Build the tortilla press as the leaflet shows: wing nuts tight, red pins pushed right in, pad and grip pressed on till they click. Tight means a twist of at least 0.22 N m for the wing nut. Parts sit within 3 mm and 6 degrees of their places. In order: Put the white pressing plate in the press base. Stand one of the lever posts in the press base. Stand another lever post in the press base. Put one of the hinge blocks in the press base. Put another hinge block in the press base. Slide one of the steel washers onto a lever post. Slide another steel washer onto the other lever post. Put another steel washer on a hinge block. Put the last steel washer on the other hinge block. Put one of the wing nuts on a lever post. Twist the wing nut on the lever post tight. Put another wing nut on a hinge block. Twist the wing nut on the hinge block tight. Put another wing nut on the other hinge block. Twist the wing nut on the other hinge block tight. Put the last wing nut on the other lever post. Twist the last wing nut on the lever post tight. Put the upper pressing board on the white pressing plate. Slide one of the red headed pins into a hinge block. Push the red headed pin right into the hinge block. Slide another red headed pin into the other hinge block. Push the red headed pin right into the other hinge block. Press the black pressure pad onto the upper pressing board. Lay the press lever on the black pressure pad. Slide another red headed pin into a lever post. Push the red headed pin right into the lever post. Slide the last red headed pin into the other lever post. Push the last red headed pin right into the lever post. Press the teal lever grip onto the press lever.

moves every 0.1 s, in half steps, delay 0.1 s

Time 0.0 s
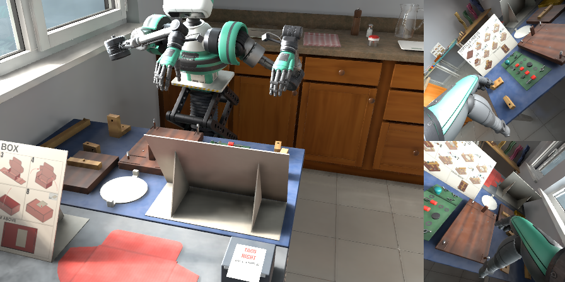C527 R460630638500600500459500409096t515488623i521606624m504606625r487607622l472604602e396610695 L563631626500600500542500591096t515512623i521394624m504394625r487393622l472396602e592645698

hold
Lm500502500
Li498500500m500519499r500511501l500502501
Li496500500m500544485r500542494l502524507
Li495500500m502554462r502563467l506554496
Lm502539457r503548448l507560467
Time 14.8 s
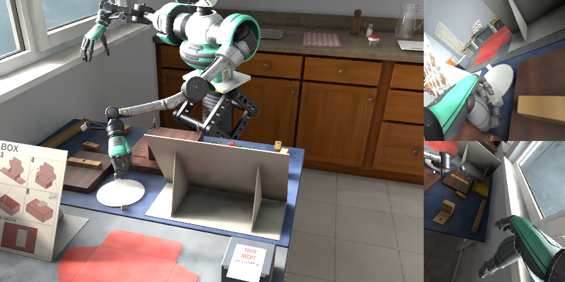C527 R372620701499600500444499417096t515488623i521606624m504606625r487607622l472604602e409592800 L414690560505598481472520594015t517474607i517431608m506456574r490460566l479461559e483633625

L500510500e495490496
Le498492493
hold
hold
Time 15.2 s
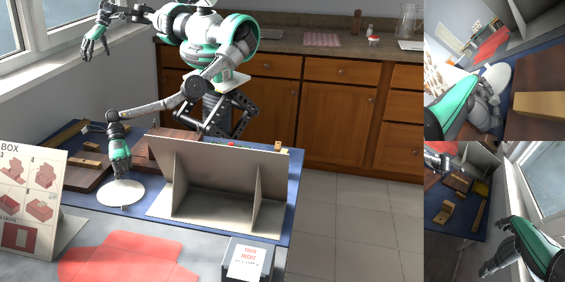C527 R372620701499600500444499417096t515488623i521606624m504606625r487607622l472604602e409592800 L414692560505598481471520594015t517474607i517431608m506456574r490460566l479461559e482631625

Lt501497500i501503500
Lt501495500i501505500
Li501505500
Li500505500
Li500505500
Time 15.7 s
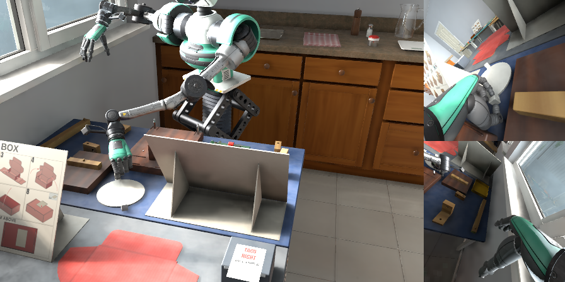C527 R372620701499600500444499417096t515488623i521606624m504606625r487607622l472604602e409592800 L414692560505598481471520594008t518470607i518437608m506456574r490460566l479461559e482631625

Lt500499500i500505500
Lt500497500i501505500
Lt500496500i501505500
Lt500496500i500499500
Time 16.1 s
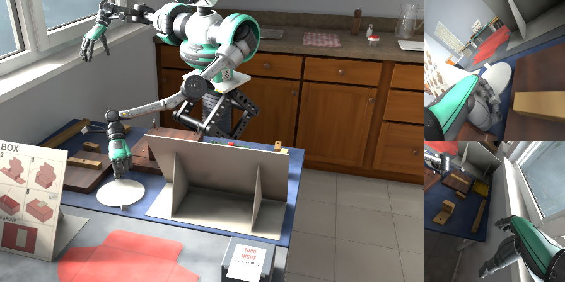C527 R372620701499600500444499417096t515488623i521606624m504606625r487607622l472604602e409592800 L414692560505598481471520594003t518468607i519442608m506456574r490460566l479461559e482631625

Lt500497497i500504497
Lt501488493i502513492m500500497r500500498l500499498
Lt502481488i504520487r500500497l501500497
Lt503479487i504520486m500500497r500500497l501499497
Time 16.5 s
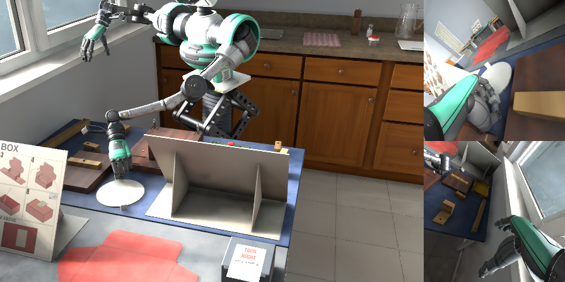C527 R372620701499600500444499417096t515488623i521606624m504606625r487607622l472604602e409592800 L414692560505598481471520594001t517466606i521443608m506456572r490460564l479461558e482631625

Lt503478486i502521485m500500497r500500497l501499497
Lt504477486m500500497r500500497
Lm500500497r500500497l500500498
Lm500500497r500500497l500500498
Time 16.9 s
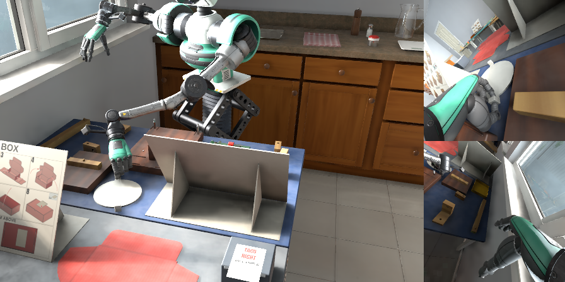C527 R372620701499600500444499417096t515488623i521606624m504606625r487607622l472604602e409592800 L414692560505598481471519594001t516466607i519443609m506456568r490460560l479460554e482631624

L500496500
L502474501500502500500t505478485m500500497r500499497l500499498
L504448501500506500500
L509432503498518499500
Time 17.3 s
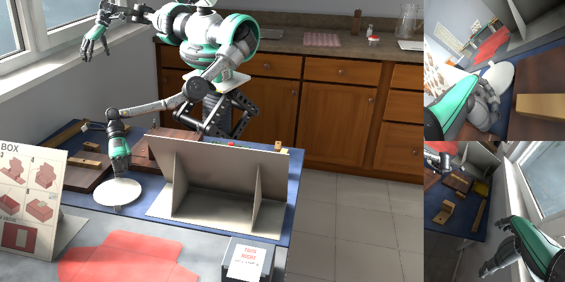C527 R372620701499600500444499417096t515488623i521606624m504606625r487607622l472604602e409592800 L414687560504598481473519594001t516466607i519443609m506456564r490459557l479459552e486633622

L518426510498530499500m500499498r499499499l500499499
L524428515500542500500
L533436520500558500500e610532458
L543448523500572500500
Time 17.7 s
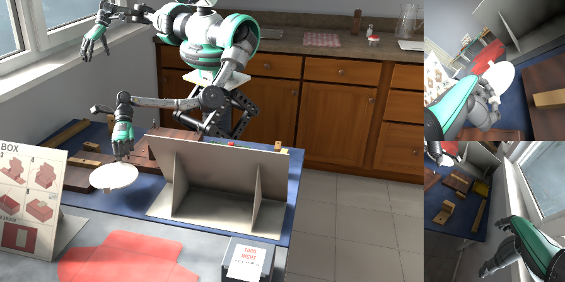C527 R372620701499600500444499417096t515488623i521606624m504606625r487607622l472604602e409592800 L419672563498598480503520598002t516466607i519443609m506455563r490458556l478458551e505641615

L548462527498580499500
L552470528498582499500
L553476531500582500500e638476469
L555476532502582501500e633456470
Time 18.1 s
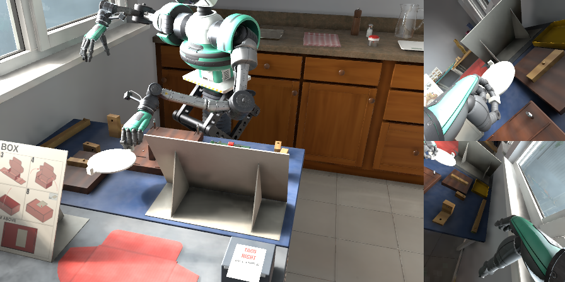C527 R372620701499600500444499417096t515488623i521606624m504606625r487607622l472604602e409592800 L430665569487598483558521579001t516466607i519443609m506455562r490458556l478458551e534641608

L560476535501582503500e630438473
L563476537501582503500
L567478538501578503500
L571478539503576503500
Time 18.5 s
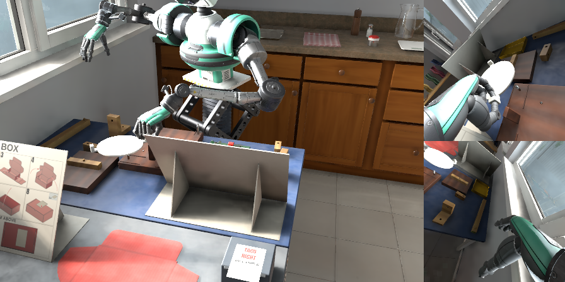C527 R372620701499600500444499417096t515488623i521606624m504606625r487607622l472604602e409593800 L443661578480598492592522533001t516466607i519443609m506455562r490458556l478458551e559626603

L584478546503574503500e583424510
L590480550503570503500e573440521
L574490543503552503500e553452518
L548498527503528503500
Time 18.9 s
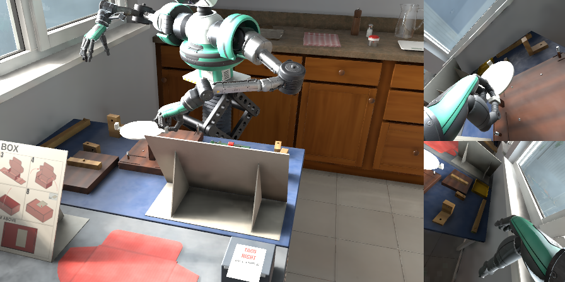C527 R372620701499600500444499417096t515488623i521606624m504606625r487607622l472604602e409593800 L461658589477597503596523487001t517466607i519443609m506455562r490458556l478458551e574611606

L534504518503516503500
L532504517504512501500e519458507
L531506521502512501500e519482513
L533508522502512501500
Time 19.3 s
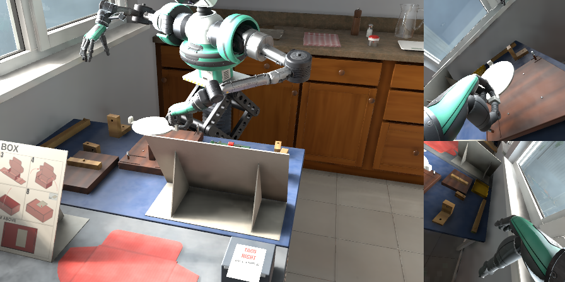C527 R372620701499600500444499417096t515488623i521606624m504606625r487607622l472604602e409592800 L468659593476597506594524477001t517466607i519443609m506455562r490458556l478458551e579603608

L540534525502510501500
L545564528502508501500
L533574520
L516564508e502520511
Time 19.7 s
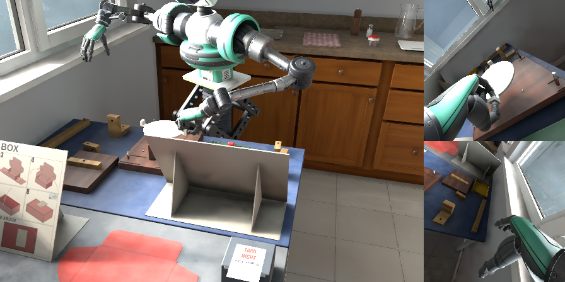C527 R372620701499600500444499417096t515488623i521606624m504606625r487607622l472604602e409592800 L476670598476597508593525472001t517466607i519443609m506455562r490458556l478458551e584615617

L504542501t506478485i505522483r500499499e496506499
R500500500 L500522500e496506499
L500508500e498504499
Le500502500
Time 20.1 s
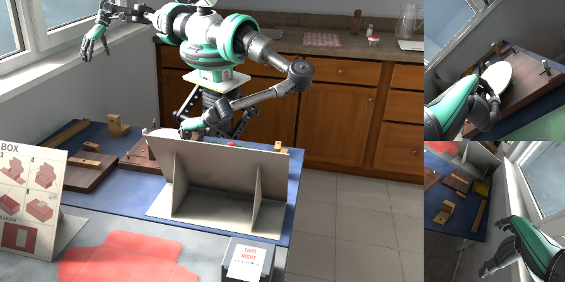C527 R372620701499600500444499417096t515488623i521606624m504606625r487607622l472604602e409593800 L476677598477597509593525472002t518466607i518444609m506455562r490457556l478458551e583616616

hold
hold
hold
L497506501498500495500
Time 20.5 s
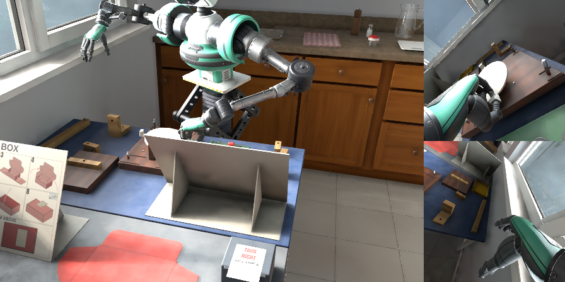C527 R372620701499600500444499417096t515488623i521606624m504606625r487607622l472604602e409593800 L476677598477597509593525472002t520466607i518444609m506455562r490457556l478458551e583616616

L496512499496500488500
L496516499494500487500
L496518499496500488500
L492512504498500493500
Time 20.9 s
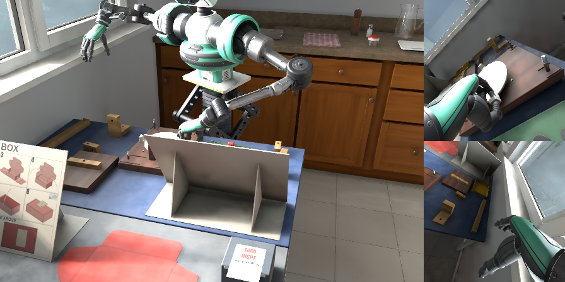C527 R372620701499600500444499417096t515488623i521606624m504606625r487607622l472604602e409593800 L476680598486599505595515471002t520466607i518444609m506455562r490457556l478458551e580612612

L486504504
L485500506
L488500504
L495502502
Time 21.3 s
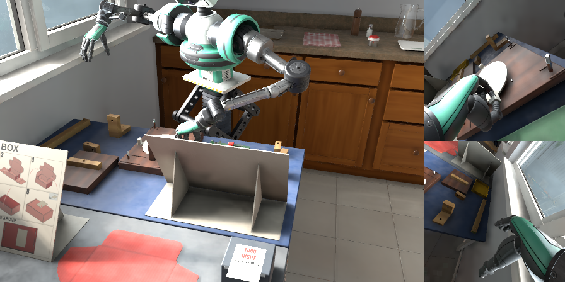C527 R372620701499600500444499417096t515488623i521606624m504606625r487607622l472604602e409593800 L473681599487599505595514471002t520466607i518444609m506455562r490457556l478458551e578615611

L500504500
L503508499
L503512499
L503510499
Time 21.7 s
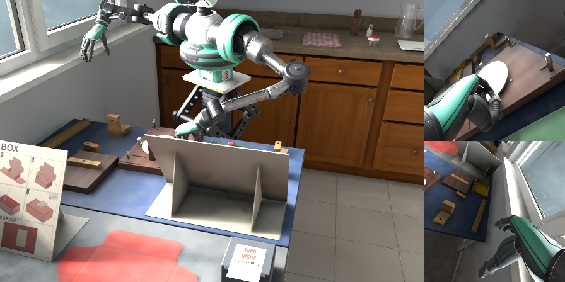C527 R372620701499600500444499417096t515488623i521606624m504606625r487607622l472604602e409593800 L473683599487599505595514471002t520466607i519444608m506455562r490457556l478458551e578616612

Lt501477485i505521484
hold
hold
hold
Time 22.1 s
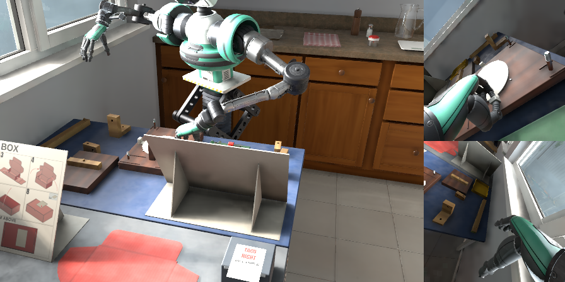C527 R372620701499600500444499417096t515488623i521606624m504606625r487607622l472604602e409593800 L473683599486599505595514471002t520466607i519444608m506455562r490457556l478458551e578617612

L504490499501500503500e504478495
L507476498502500507500e510464495
L510468497504500514500e518466504
L511472498505500517500e520488515
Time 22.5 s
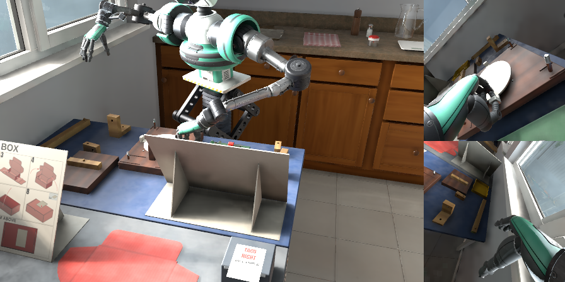C527 R372620701499600500444499417096t515488623i521606624m504606625r487607622l472604602e409593800 L475679599482598506594519471002t518466607i519444609m506455562r490457556l478458551e580611612

L510480497504500512500e517504519
L507490498504500508500e512510515
L503494499e506508508
hold
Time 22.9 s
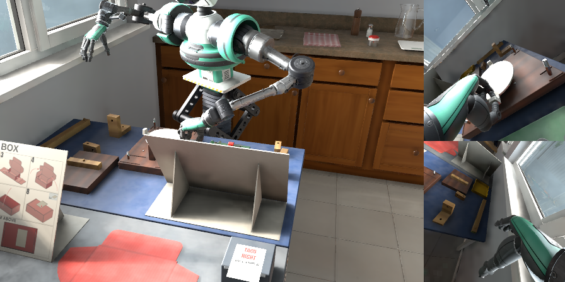C527 R372620701499600500444499417096t515488623i521606624m504606625r487607622l472604602e409593800 L476677598476597508593526472002t518466607i519444609m506455562r490457556l478458551e583612614

Li505522482
hold
hold
L500504500498496495500
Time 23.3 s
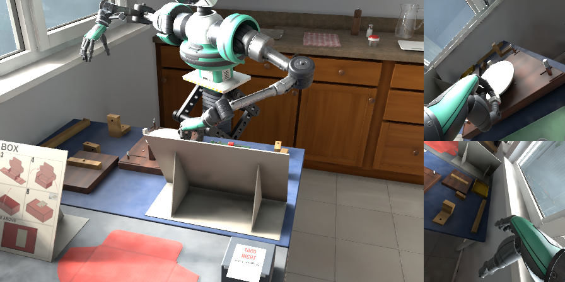C527 R372620701499600500444499417096t515488623i521606624m504606625r487607622l472604602e409592800 L476676598476597508593526472002t518466607i519444609m506455562r490457556l478458551e583612614

L498512499496494486500
L497518503495496483500
L496518501496498488500
L493512502498498493500
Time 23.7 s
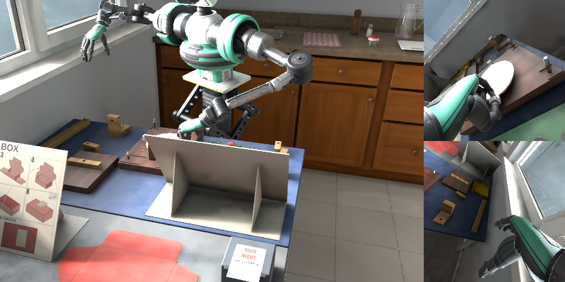C527 R372620701499600500444499417096t515488623i521606624m504606625r487607622l472604602e409592800 L476680598486599505595515474002t518466607i519444609m506455562r490457556l478458551e580606609

L487504502
L486500504
L488500504
L494502504
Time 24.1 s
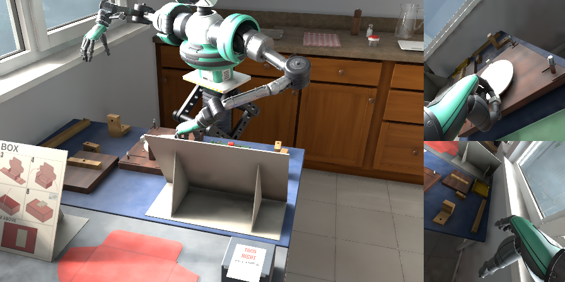C527 R372620701499600500444499417096t515488623i521606624m504606625r487607622l472604602e409592800 L473681599487599505596514474002t518466607i519444609m506455562r490457556l478458551e578611610

L499506502
L503510499
L503510499
L502506501
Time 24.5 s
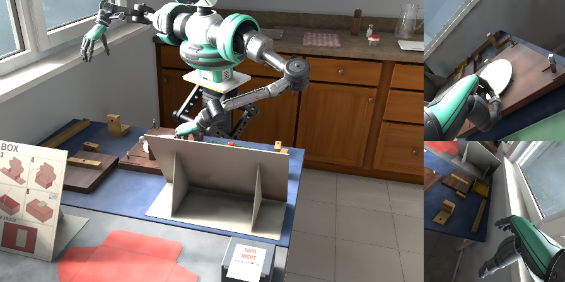C527 R372620701499600500444499417096t515488623i521606624m504606625r487607622l472604602e409592800 L473683599487599505596514474002t518466607i519444609m506455562r490457556l478458551e578613610

L502502501
hold
L500500500
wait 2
L501500498
L501500496
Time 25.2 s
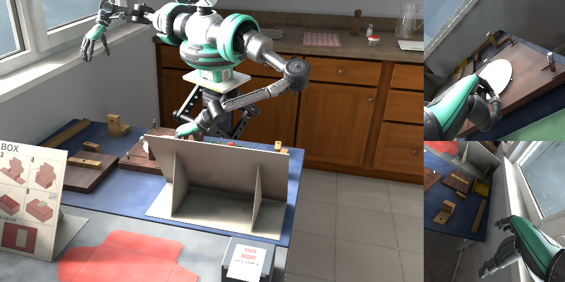C527 R372620701499600500444499417096t515488623i521606624m504606625r487607622l472604602e409592800 L473683599487599505596514474002t518466607i519444609m506455562r490457556l478458551e578613610

hold
hold
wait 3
Lt501488493i502512492
Lt500499500i500501500
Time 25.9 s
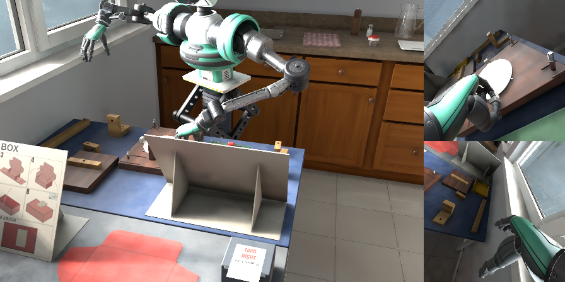C527 R372620701499600500444499417096t515488623i521606624m504606625r487607622l472604602e409592800 L473683599487599505596514474002t518466607i520444609m506455562r490457556l478458551e578613610

Lt500501500i500499500
Lt500502500i499498500
Lt500502500i499498500
Lt500503500i499497500
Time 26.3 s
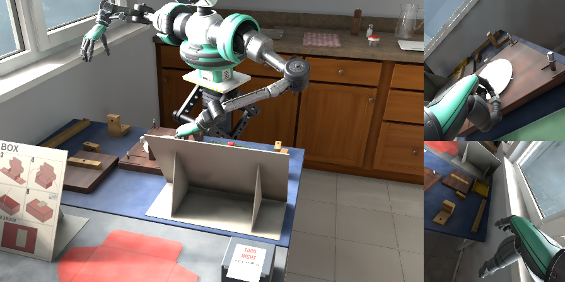C527 R372620701499600500444499417096t515488623i521606624m504606625r487607622l472604602e409592800 L473683599487599505596514474005t518468607i519442609m506455562r490457556l478458551e578613610

Lt499507500i498491499m500501504r500501504l500501503
Li498491499m500501506r500501503
Lt499503499i499494499m500500506r500502506l501502505
Lt500500499m500500506r500501504l500501503
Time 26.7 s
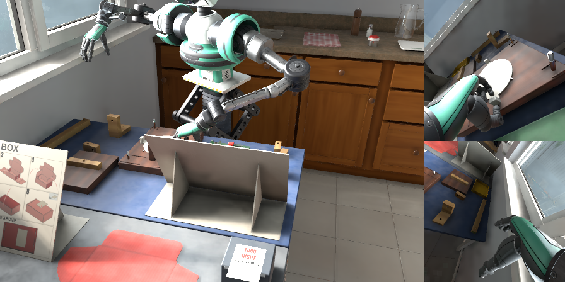C527 R372620701499600500444499417096t515488623i521606624m504606625r487607622l472604602e409592800 L473683599487599505596514474016t517475607i517433608m506456568r490459560l478460554e578613610

L500492500m500500505r500500504l500500503
L500476500t500499500m500500504r500499503l500500502e501474492
L500468500r500500502e500460487
L499468502r500500502l501500501e499464489
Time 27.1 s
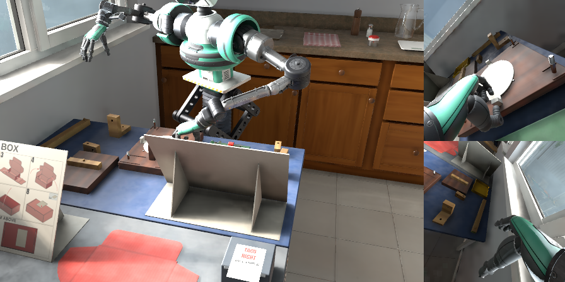C527 R372620701499600500444499417096t515488623i521606624m504606625r487607622l472604602e409593800 L473679599487599505596514474015t517474607i517432608m506456574r490459564l478460558e579608609

L500476500l501500501
L500486500r500501501
L500492500l500501501
hold
